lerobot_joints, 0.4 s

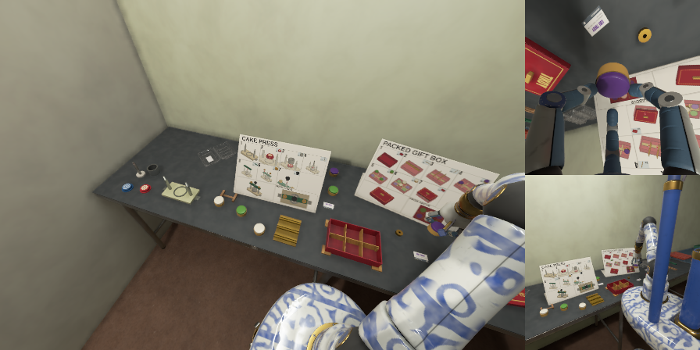R joints 33 41 -1 89 1 28 -59, 568 -344 162, 30 -21 -93, 88 44 18, 45, tips 0 -33 147, 28 18 147, -22 13 145. Torso joints 588. Base. Camera 16 176 812, 65 21 -73, 31 -95 0
{"j1.pos": 32.9, "j2.pos": 41.5, "j3.pos": -1.4, "j4.pos": 88.8, "j5.pos": 0.6, "j6.pos": 28.1, "j7.pos": -58.8, "grip.pos": 32, "thumb_x.pos": 0.0, "thumb_y.pos": -32.7, "thumb_z.pos": 147.0, "index_x.pos": 28.4, "index_y.pos": 17.8, "index_z.pos": 146.6, "middle_x.pos": -22.2, "middle_y.pos": 12.6, "middle_z.pos": 144.6, "t1.pos": 588.3, "forward.pos": 0.0, "left.pos": 0.0, "turn_left.pos": 0.0}

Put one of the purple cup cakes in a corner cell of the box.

{"j1.pos": 32.9, "j2.pos": 41.4, "j3.pos": -1.4, "j4.pos": 88.8, "j5.pos": 0.7, "j6.pos": 28.2, "j7.pos": -58.9, "grip.pos": 21, "thumb_x.pos": 0.0, "thumb_y.pos": -26.5, "thumb_z.pos": 144.8, "index_x.pos": 22.5, "index_y.pos": 10.8, "index_z.pos": 144.5, "middle_x.pos": -22.0, "middle_y.pos": 12.6, "middle_z.pos": 144.6, "t1.pos": 588.3, "forward.pos": -17.9, "left.pos": 63.0, "turn_left.pos": 0.0}
